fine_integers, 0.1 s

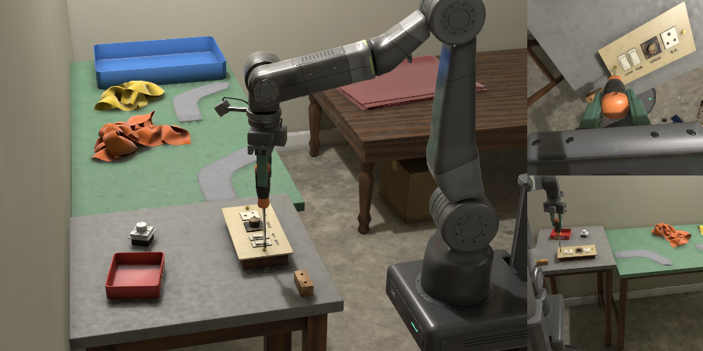R 451 -128 218, 0 1 -100, -39 -92 -1, 31. Base. Camera 758 1290 960, -19 -87 -45, -98 22 -1
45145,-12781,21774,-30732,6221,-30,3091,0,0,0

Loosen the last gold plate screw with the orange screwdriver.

45132,-12764,21836,-28325,13480,-45,2156,-3,13,3
